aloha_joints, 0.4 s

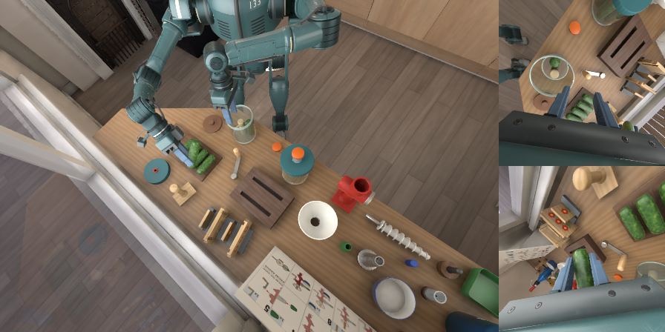R joints 72 28 -42 74 -110 83 95, 644 -145 209, 42 46 -78, -75 -31 -58, 29. L joints 111 11 -93 86 -83 90 156, 486 -12 229, 25 3 -97, 96 -15 24, 44. Torso joints 407. Base. Camera 905 170 885, -33 -15 -93, -7 99 -14
[1.939, 0.186, -1.630, 1.496, -1.456, 1.568, 2.728, 0.40, 1.256, 0.484, -0.738, 1.287, -1.911, 1.452, 1.663, 0.26, 0.407, 0.000, 0.000, 0.000]

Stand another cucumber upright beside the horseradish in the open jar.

[2.012, 0.083, -1.626, 1.350, -1.635, 1.453, 2.661, 0.47, 1.287, 0.382, -0.661, 1.116, -1.833, 1.355, 1.654, 0.23, 0.407, 0.000, 0.000, 0.000]
